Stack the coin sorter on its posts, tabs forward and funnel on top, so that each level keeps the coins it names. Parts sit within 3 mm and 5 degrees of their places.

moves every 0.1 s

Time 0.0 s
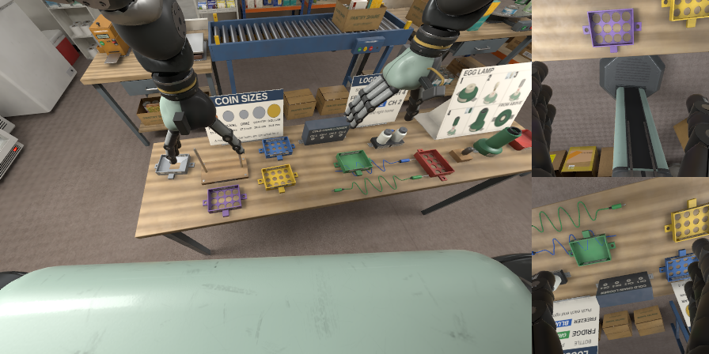C559 R571574341500600500400500497126t500425645i523574647m500574647r477574647e609487276 L466578317500600500600500504126t500576645i523426647m500426647r477426647e399489284

R500499499 L500499499
R505499501 L502502504500493500500t500496500i500504500m500504500r500504500
R514499504 L506507512500481500500t500493500i500507500m500507500r500507500
R520499506 L508510517500469499500t500490500i500510500m500510500r500510500
R520500507 L509509518501461499500t500496501i500501500m500501500r500501500
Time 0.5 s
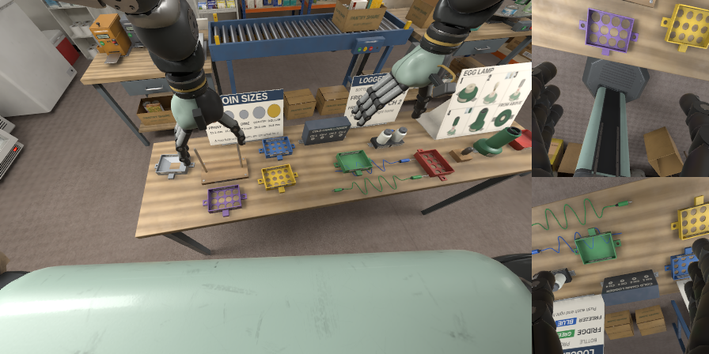C559 R578574343500600500400500497126t500425645i523574647m500574647r477574647e609487275 L468581323501600500592499538115t500568645i523435647m500435647r477435647e401491289

R514500504 L508508517502457499500t500485503i500507502m500507502r500507502e510507514
L507508515502456499500t500501500i500502500m500502500r500502500e510507513
R500498498 L507508514501456499500t500500498i500503499m500503499r500503499e510509514
L507507515501456499500t500502499i500498499m500498499r500498499
L507508516501455500500t500485501i500507501m500507501r500507501e515502510
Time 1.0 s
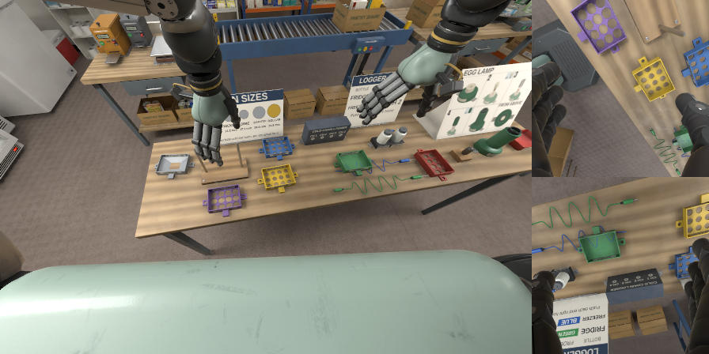C559 R580574344500600500400500497126t500425645i523574647m500574647r477574647e610488275 L473585332501600502533498594110t500565646i523437647m500437647r477437647e406496297

L507508516502456500500t500501500i500501500m500501500r500501500e517499508
L508508515502455500500t500497500i500502500m500502500r500502500e516504511
L508508514502456500500t500506498i500497499m500497499r500497499e515509514
L507507515502456500500e519504510
L507508516501455500500e521502509
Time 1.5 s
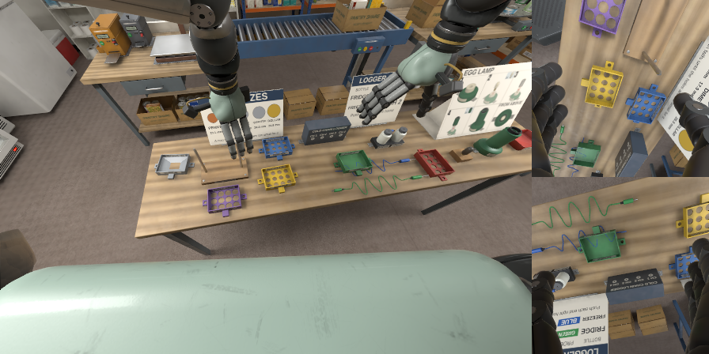C559 R580574344500600500400500497126t500425645i523574647m500574647r477574647e610487275 L477590341498600504451495587107t500563645i523438647m500438647r477438647e416497302

L507507516501456500500e520507512
L507508515502456500500e521507511
L507508515502456501500e522505509
L507507515501456501500e522509511
L507508516501455500500e522509510
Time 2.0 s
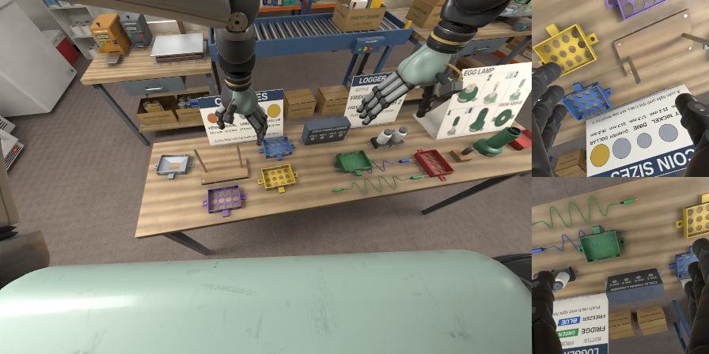C559 R580574344500600500400500497126t500425645i523574647m500574647r477574647e610488275 L482595350494600501402494520109t500564645i523438647m500438647r477438647e427500307

L507509516501455500500e522510509
L507507515501456501500e522511509
L506507515500456501500e522511508
L507507516500457500500e520514509
L507508516501456500500e520514508
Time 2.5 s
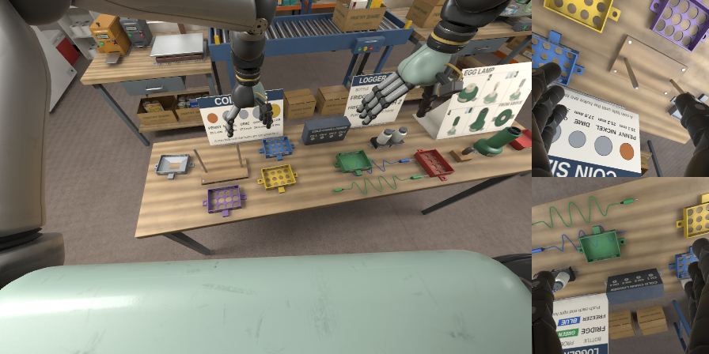C559 R580574344500600500400500497126t500425645i523574647m500574647r477574647e610488275 L486599360494600495421492440109t500564645i523438647m500438647r477438647e438506312

L506508516501455501500e519516508
L507508515500456500500e518517508
L507509515500455500500e517517507
L507508516500455500500e517521508
L507508517500461500500e518523507
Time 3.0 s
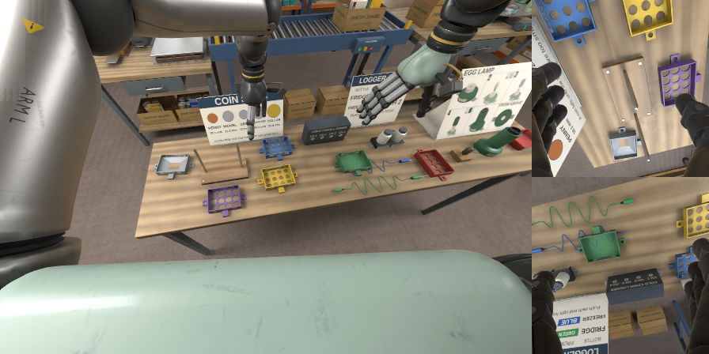C559 R580574344500600500400500497126t500425645i523574647m500574647r477574647e610487275 L491604369499599490493490401109t500564645i523438647m500438647r477438647e447515316

L507509517500470500500
L506507512501481500500
hold
L499499499
hold
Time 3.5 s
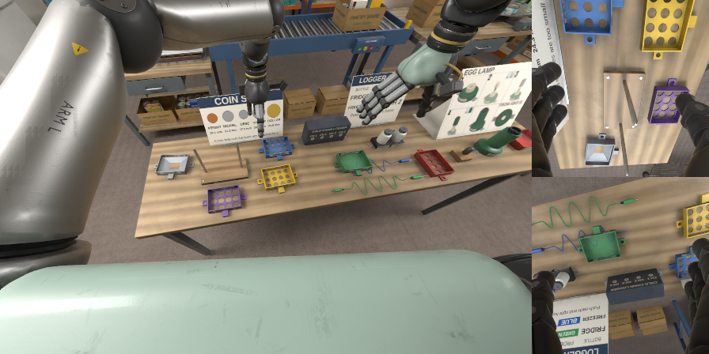C559 R580574344500600500400500497126t500425645i523574647m500574647r477574647e610487275 L493607374501600490516490402109t500564645i523438647m500438647r477438647e453521317

L498499499500500500500
hold
hold
hold
R498498498 L499499497
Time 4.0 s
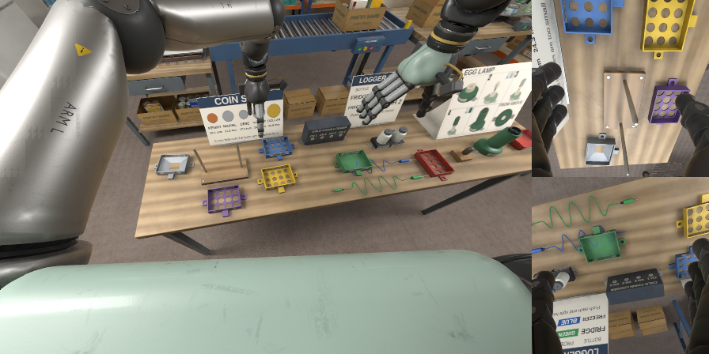C559 R580574344500600500400500497126t500425645i523574647m500574647r477574647e610487275 L493607374501599490516490402109t500564645i523438647m500438647r477438647e453522317

hold
hold
hold
hold
B500495500
B499487499
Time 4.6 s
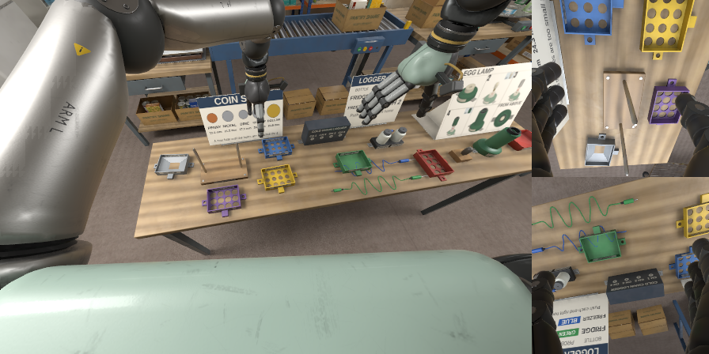C559 R580574344500600500400500497126t500425645i523574647m500574647r477574647e610487275 L493607374502599490516490402109t500564645i523438647m500438647r477438647e454521317

B498478499
B497470499
B497463498
B496456498
B496450498
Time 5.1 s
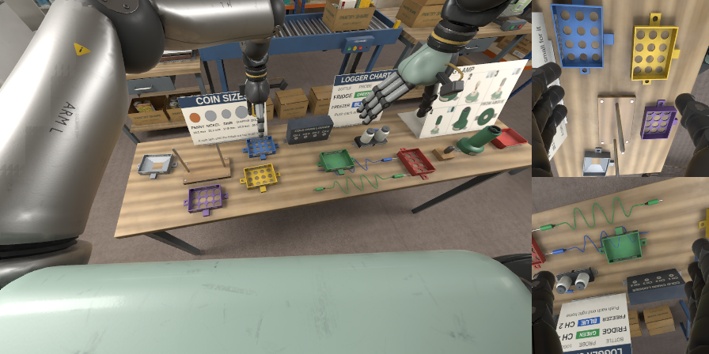C559 R580574344500600500400500497126t500425645i523574647m500574647r477574647e607487275 L493607374501599490516490402109t500564645i523438647m500438647r477438647e451521317

B496446498
B495442497
B495440497
B495439497
B495439497
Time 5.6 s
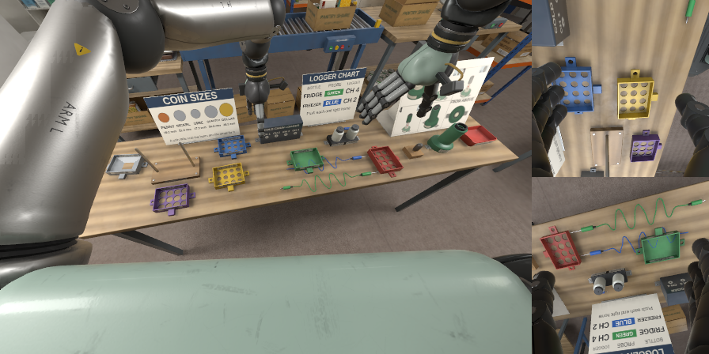C559 R580574344500600500400500497126t500425645i523574647m500574647r477574647e606487275 L493607374501599490516490402109t500564645i523438647m500438647r477438647e450521317

B495441497
B495442498
B496446498
B496452498
B497458497
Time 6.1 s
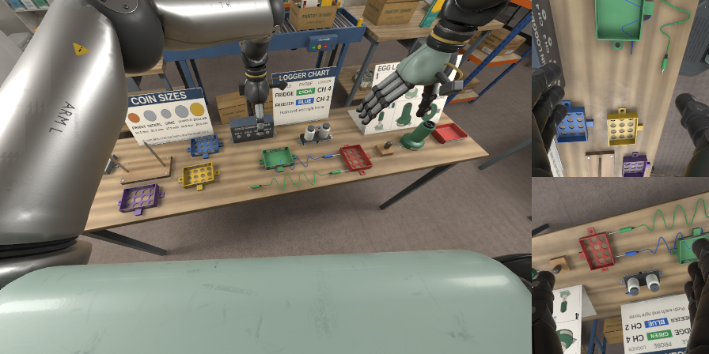C559 R580574344500600500400500497126t500425645i523574647m500574647r477574647e606487275 L492607374501599490516490402109t500564645i523438647m500438647r477438647e450521317

B497464498
B498472499
B498480499
B499488499
hold
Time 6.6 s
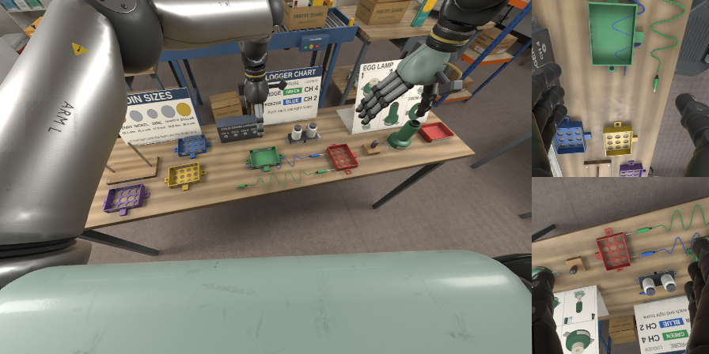C559 R579574344500600500400500497126t500425645i523574647m500574647r477574647e608487275 L492607374501599490516490402109t500564645i523438647m500438647r477438647e452521317

hold
L497508498 B500500500
L498519497
L499530497500499500500
L498538496
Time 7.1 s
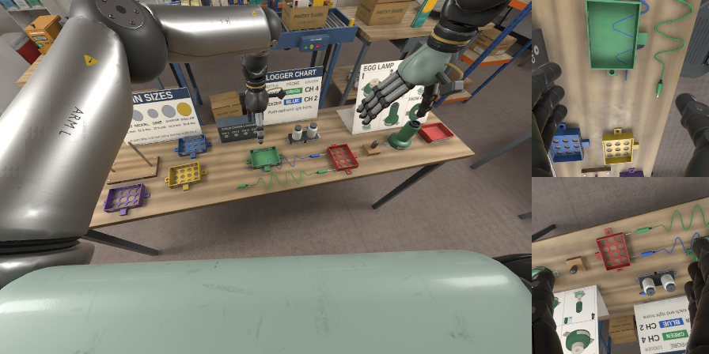C559 R580574344500600500400500497126t500425645i523574647m500574647r477574647e609487275 L492617374501599490517490402109t500564645i523438647m500438647r477438647e452526319

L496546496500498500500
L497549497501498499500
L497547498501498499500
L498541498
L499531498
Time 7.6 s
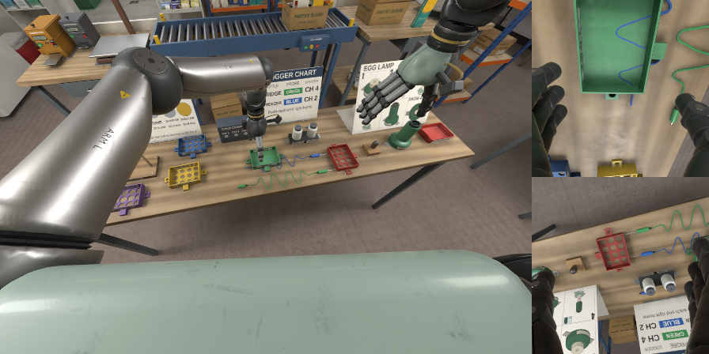C559 R580574344500600500400500497126t500425645i523574647m500574647r477574647e610487275 L491642373502599490520490403109t500564645i523438647m500438647r477438647e450542321

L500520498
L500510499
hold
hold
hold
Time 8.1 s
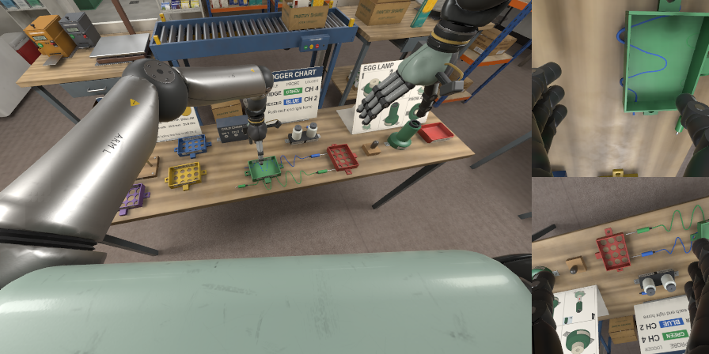C559 R580574344500600500400500497126t500425645i523574647m500574647r477574647e610487275 L492646373502600490520490402109t500564645i523438647m500438647r477438647e451546321

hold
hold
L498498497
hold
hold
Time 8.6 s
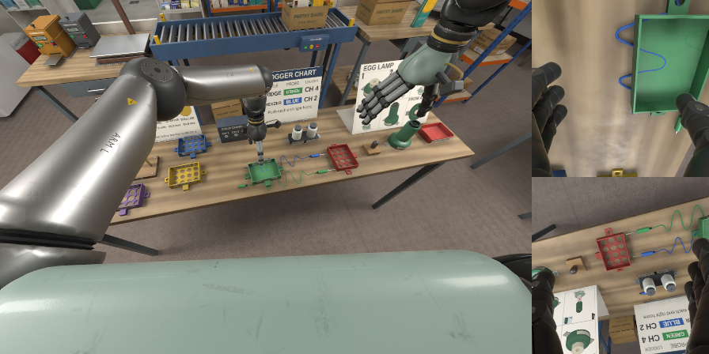C559 R580574344500600500400500497126t500425645i523574647m500574647r477574647e610487275 L491646373502600490520490402109t500564645i523438647m500438647r477438647e450546322

hold
L499490498
L499480498
L498469499
L498461498
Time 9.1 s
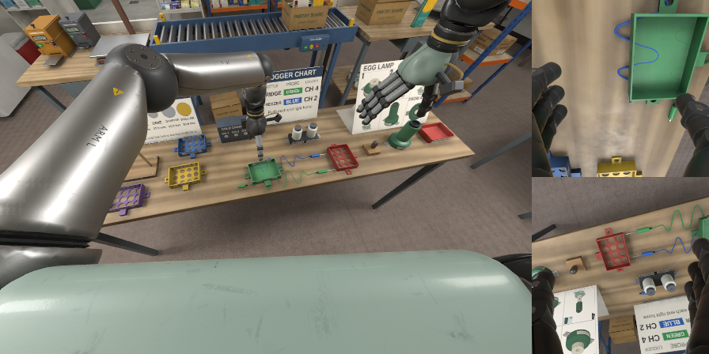C559 R580574344500600500400500497126t500425645i523574647m500574647r477574647e610487275 L491635373502600491520490402109t500564645i523438647m500438647r477438647e449541321

L499453498
L499450498499501500500
L499452499499502500500
L500458499500502500500e509473493
L499470498e508476493
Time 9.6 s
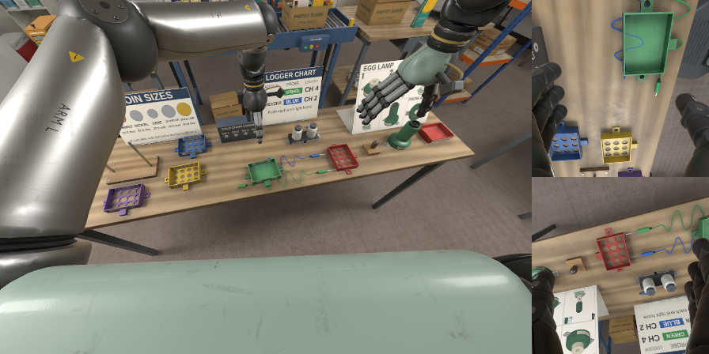C559 R580574344500600500400500497126t500425645i523574647m500574647r477574647e610487275 L491611373502600491517490402109t500564645i523438647m500438647r477438647e448526319

L498478498
L498489498
hold
hold
hold
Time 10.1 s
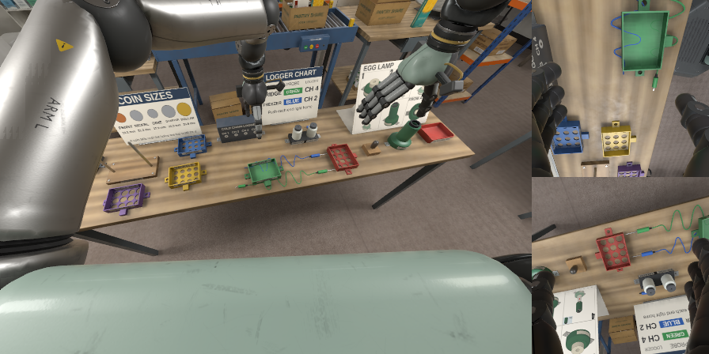C559 R580574344500600500400500497126t500425645i523574647m500574647r477574647e610487275 L491607373502600490517490402109t500564645i523438647m500438647r477438647e449521317

L499499498 B501501499
B506506494
B516517484
B526528473
B534535465
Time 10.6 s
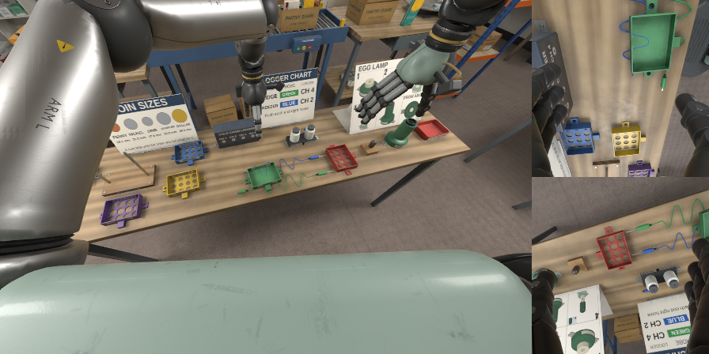C558 R579574345500600500400500497126t500425645i523574647m500574647r477574647e609487276 L490607374502600490517490402109t500564645i523438647m500438647r477438647e448521317

B537537463
B535536464
B529530469
B521522478
B510510489
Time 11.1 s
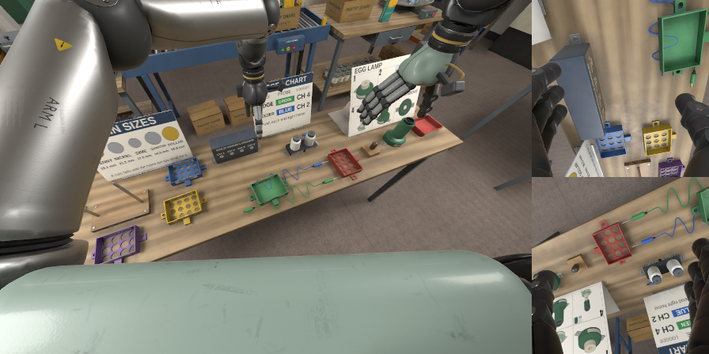C559 R580574343500600500400500497126t500425645i523574647m500574647r477574647e611487273 L492607372502599490517490402109t500564645i523438647m500438647r477438647e450521316

hold
hold
hold
hold
hold
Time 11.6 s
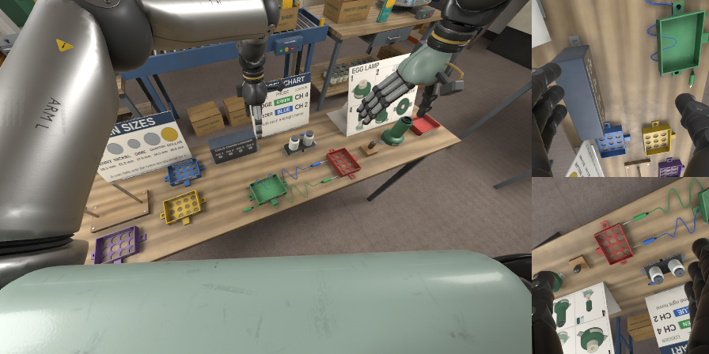C559 R580574344500600500400500497126t500425645i523574647m500574647r477574647e609487275 L491607373502600490517490402109t500564645i523438647m500438647r477438647e449521318

hold
hold
hold
hold
L500503491500514500500
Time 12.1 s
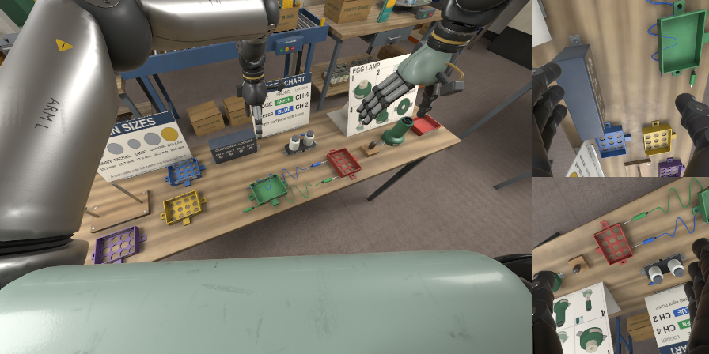C559 R580574344500600500400500497126t500425645i523574647m500574647r477574647e610487275 L491607372502600490515490402109t500564645i523438647m500438647r477438647e449521318

L501506484500529500500
L501506483500537500500
L501505484500541500500
L501505485500543500500e506488495
L501505486499543500500e507487494
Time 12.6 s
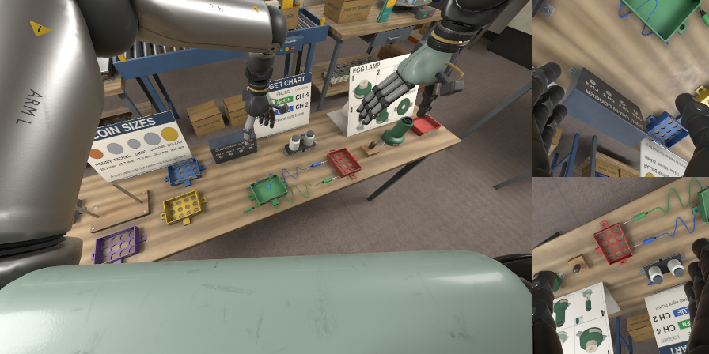C559 R580574344500600500400500497126t500425645i523574647m500574647r477574647e610487275 L492611364494600492443490418109t500564645i523438647m500438647r477438647e448516316

L501505487499543500500e506488494
L500505487500543500500e504488494
L500505487500543500500e501490495
L501504486500543500500e498495498
L500505487500543500500e498494497
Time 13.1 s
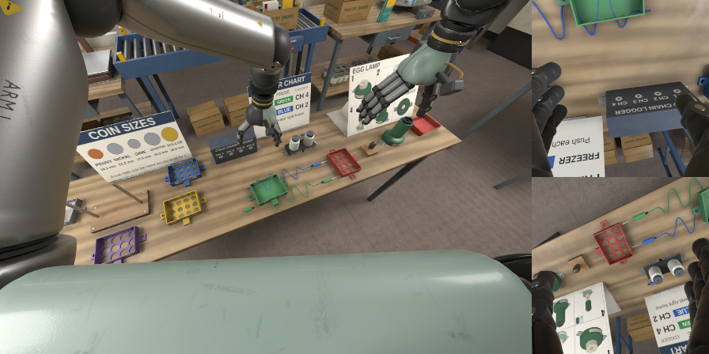C559 R580574344500600500400500497126t500425645i523574647m500574647r477574647e610487275 L493614358490600499401490487109t500564645i523438647m500438647r477438647e449509313

L500505487500543500500e501491495
L501505487500543500500e497495498
L501506487499544500500e495497499
L500506487499544500500e496495498
L499505487500542500500e492498500
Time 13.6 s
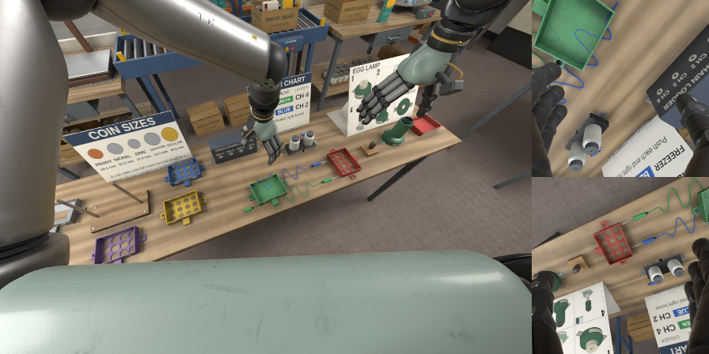C559 R580574344500600500400500497126t500425645i523574647m500574647r477574647e609487275 L494618351492600506424490564109t500564645i523438647m500438647r477438647e446505311

L500506487500542500500e492499500
L501507487500544500500e491501501
L500506488500544500500e490502501
L500507488500543500500e491501501
L500507488500542500500e489505503
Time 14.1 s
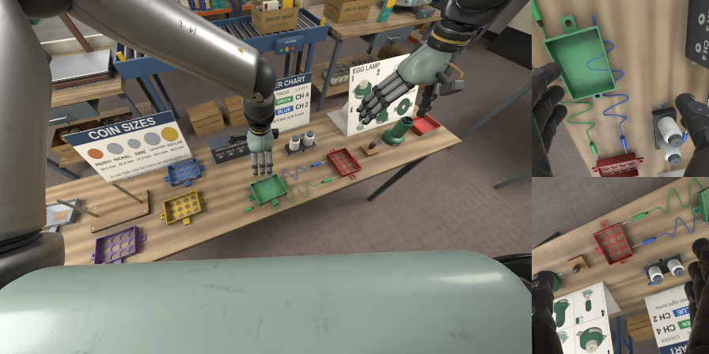C559 R580574344500600500400500497126t500425645i523574647m500574647r477574647e610487275 L495622345500599510496490599109t500564645i523438647m500438647r477438647e441505311

L500507488500544500500
L500508489499543500500e490506503
L500507489500543500500e491508504
L500508489500543500500e489510505
L500508490500543500500e492509504
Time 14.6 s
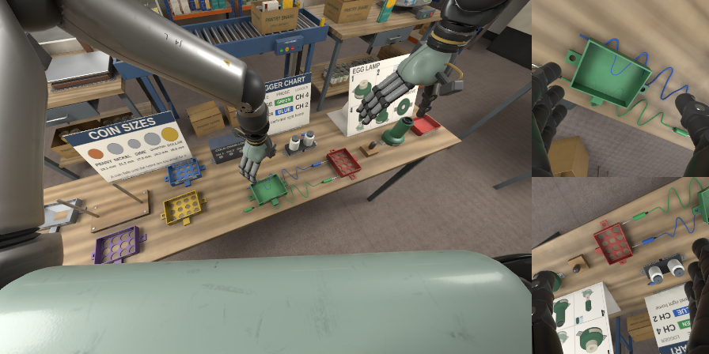C559 R580574344500600500400500497126t500425645i523574647m500574647r477574647e610487275 L496627340507599507570490570109t500564645i523438647m500438647r477438647e435508312

L500509490500543500500e495508504
L500509490500544500500e496509504
L500509491500543500500e497511505
L500510491500543500500e498512505
L500510492500543500500e501512505
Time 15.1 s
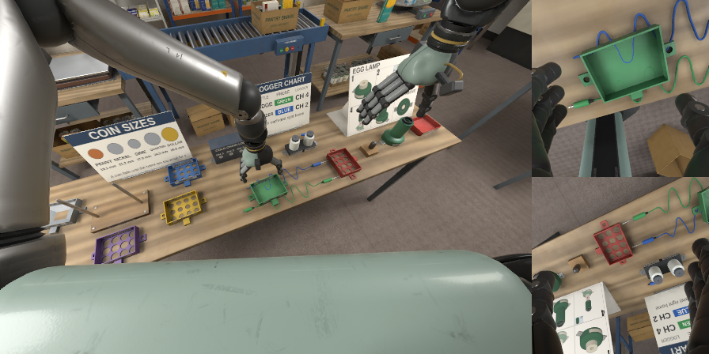C559 R580574344500600500400500497126t500425645i523574647m500574647r477574647e610487275 L496632335510599500599490495109t500564645i523438647m500438647r477438647e433512315

L500511492499543500500e503512505
L500510493500544500500e506511505
L500511494500544500500e507511505
L500514494500543500500e513509504
L500516495500541500500
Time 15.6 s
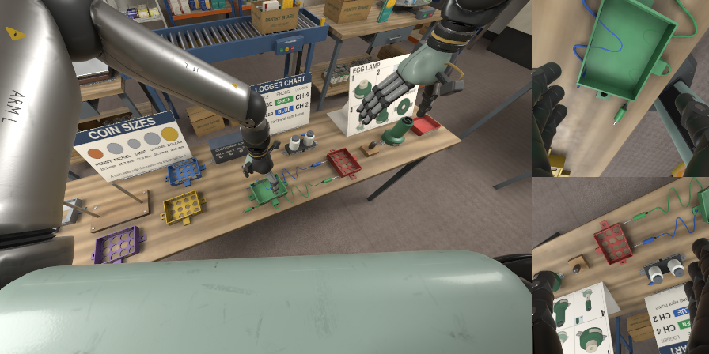C559 R580574344500600500400500497126t500425645i523574647m500574647r477574647e610487275 L497639332507599492564490424109t500564645i523438647m500438647r477438647e437517317

L500518496500530500500
L499519497500518500500
L499511499500509500500
L498503499
hold
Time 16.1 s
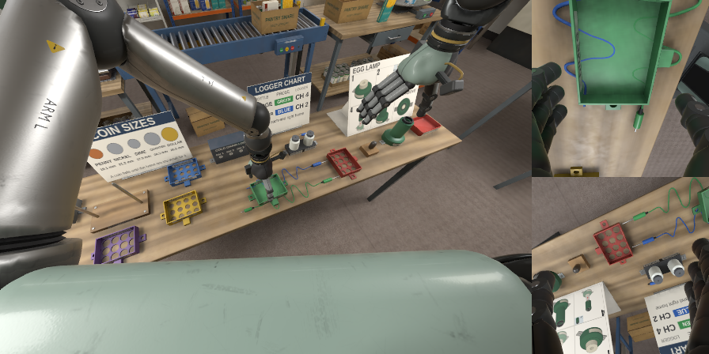C559 R580574344500600500400500497126t500425645i523574647m500574647r477574647e610487275 L497646331504599490543489410109t500564645i523438647m500438647r477438647e442520318

hold
L499506499
L499515499501500500500
L498521499
L498521500
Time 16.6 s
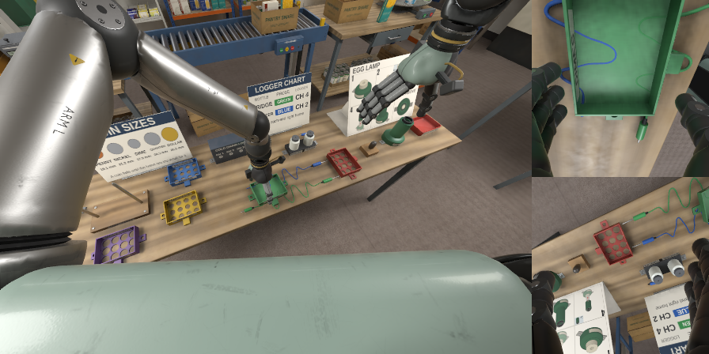C559 R580574344500600500400500497126t500425645i523574647m500574647r477574647e609487275 L496653331504599491543490410109t500564645i523438647m500438647r477438647e444525319

L499518499
L499513499
L499506498
hold
L499499499
hold
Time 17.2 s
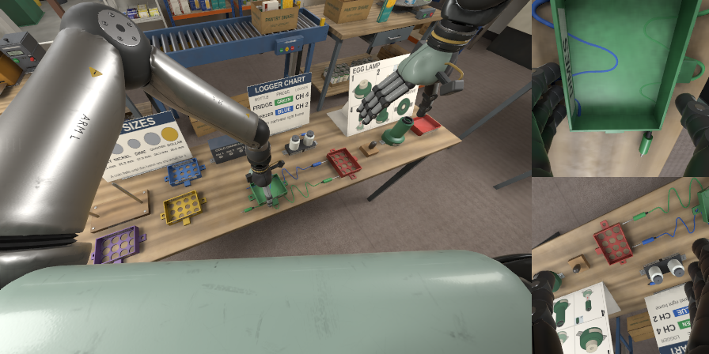C559 R580574344500600500400500497126t500425645i523574647m500574647r477574647e610487275 L496658331504600491543490410109t500564645i523438647m500438647r477438647e445529320

hold
hold
L499500500
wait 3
Lt500495500i500503500m500503500r500503500
Lt500493500i500505500m500505500r500505500
Li500505500r500505500
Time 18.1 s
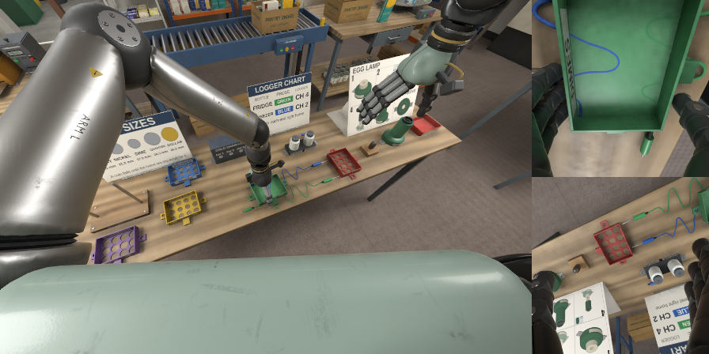C559 R580574344500600500400500497126t500425645i523574647m500574647r477574647e610487275 L496658331504600491543490410101t500560645i523441647m500441647r477441647e445530320

Lt500497500i500505500m500505500r500505500
Li500505500m500505500r500505500
Lt500499500i500505500m500505500r500505500
Lt500498500i500505500m500505500r500505500
Lt500501500i500505500m500505500r500505500
Lt500495501i500503500m500503500r500503500
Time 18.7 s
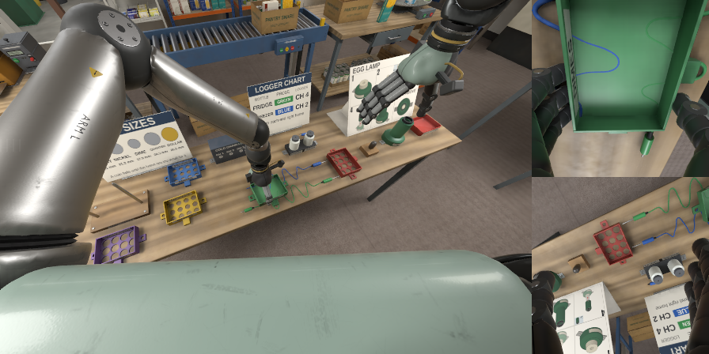C559 R580574344500600500400500497126t500425645i523574647m500574647r477574647e610487275 L496658331504600491543490410094t500559645i523447646m500447646r477447646e445530320

Lt500479501i500509501m500508501r500509501
Lt500465498i500515500m500515500r500515500
L499499500t500462496i500518500m500518500r500518500
L499492500t500462495i500521499m500521499r500521499
L499481499i500522499m500522499r500522499
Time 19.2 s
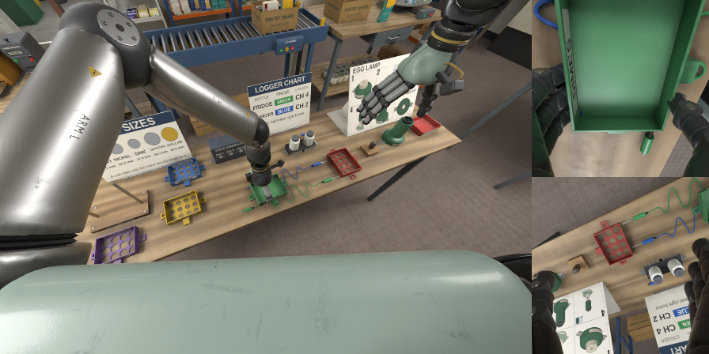C559 R580574344500600500400500497126t500425645i523574647m500574647r477574647e610487275 L496657331504600491543490410090t500556645i523448647m500448647r477448647e444529320

L498470499500493500500
L495461499500481500500e473487497
L491461500500469499500
L487469501500460499500
L485476501500456500500
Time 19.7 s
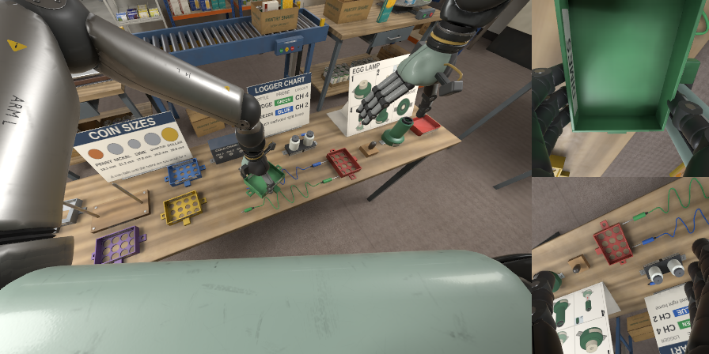C559 R580574344500600500400500497126t500425645i523574647m500574647r477574647e610487275 L493639332508599494577490437090t500556645i523448647m500448647r477448647e430521318

L485480502500455500500
L484482502500454500500
L483483502500455500500
L481484502500455500500e479498493
L480485503500454500500e479496492
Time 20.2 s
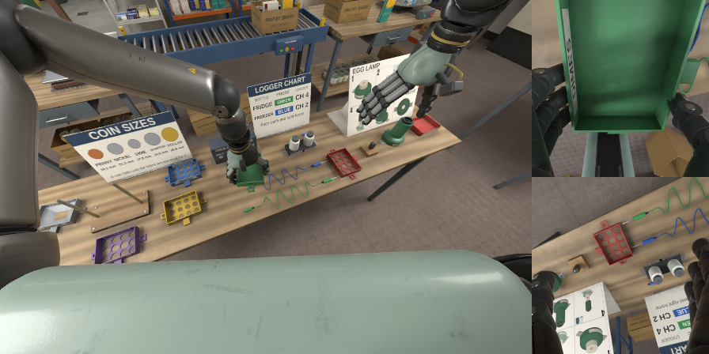C559 R580574344500600500400500497126t500425645i523574647m500574647r477574647e610487275 L484629334510600502598490518090t500556645i523448647m500448647r477448647e415520314

L480487503500454500500e481498493
L479488503500455500500e482498493
L479488502500455500500
L479489503501454500500
L479490504501455500500
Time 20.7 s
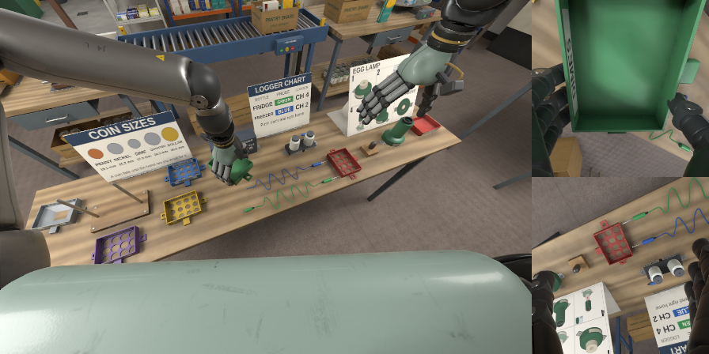C559 R580574344500600500400500497126t500425645i523574647m500574647r477574647e610487275 L473623336505599509549490586090t500556645i523448647m500448647r477448647e405519310

L478491503500455500500e491498495
L477491503500454500500e494493494
L477491504500454500500e495495495
L477492504500454500500e493499496
L478492504500455500500e493502497
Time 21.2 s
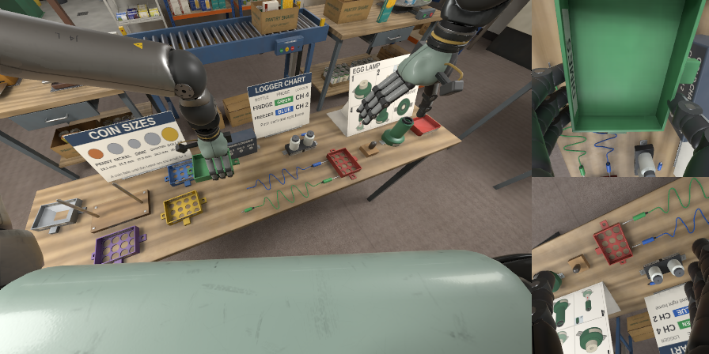C559 R580574344500600500400500497126t500425645i523574647m500574647r477574647e610487275 L460619339497600509465490593090t500556645i523448647m500448647r477448647e400518307

L477493504500455500500e496498496
L477493504500454501500e498491495
L477493504501454501500e499488494
L477494504501455501500e495495495
L477494504500455500500e492502496
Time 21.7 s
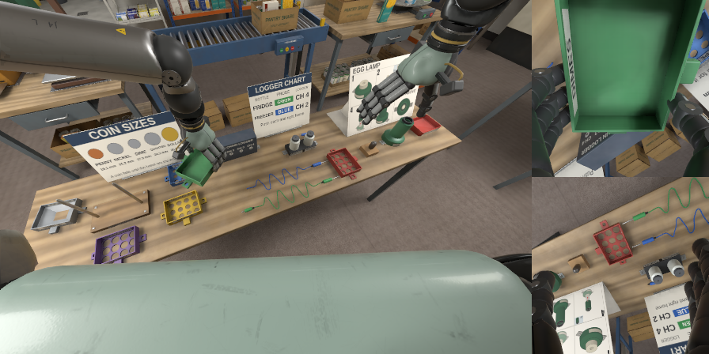C559 R580574344500600500400500497126t500425645i523574647m500574647r477574647e610487275 L448615341490599504406490534090t500556645i523448647m500448647r477448647e397515303

L476494504500455500500e493496494
L476494504500455500500e494495494
L477494504501455500500e491501494
L477494504501455501500e491503495
L476494504500455501500e493498494
